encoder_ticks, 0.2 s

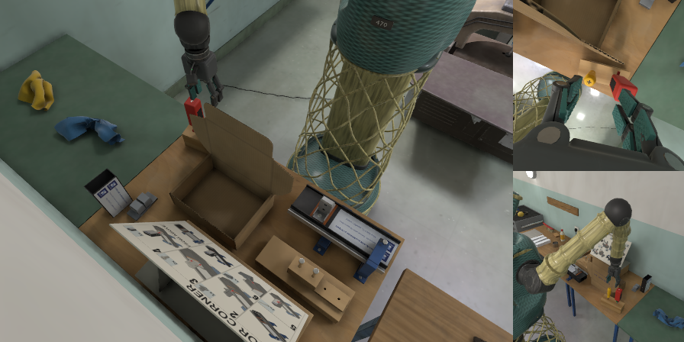R joints 149 31 -3 127 -56 -30 29, 558 -375 276, -1 1 -100, 6 -100 -1, 64. Torso joints 827. Base. Camera 1102 125 988, -46 -27 -84, -51 86 0
3740,2405,2017,3488,1410,1709,2380,64,827,0,0,2048

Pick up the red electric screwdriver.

3738,2438,1991,3462,1385,1691,2338,64,826,0,0,2048
